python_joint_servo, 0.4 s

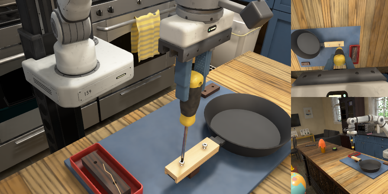R joints 15 36 54 0 89 -12, 676 -171 248, 0 -1 -100, -5 -100 1, 31. Torso joints 487. Camera 896 -503 508, -57 59 -58, 72 70 0
arm.servo_j([0.267, 0.636, 0.942, -0.008, 1.557, -0.218])
arm.gripper.move(0.031)
torso.move(0.487)

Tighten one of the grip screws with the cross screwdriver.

arm.servo_j([0.271, 0.635, 0.950, -0.004, 1.552, 0.772])
arm.gripper.move(0.022)
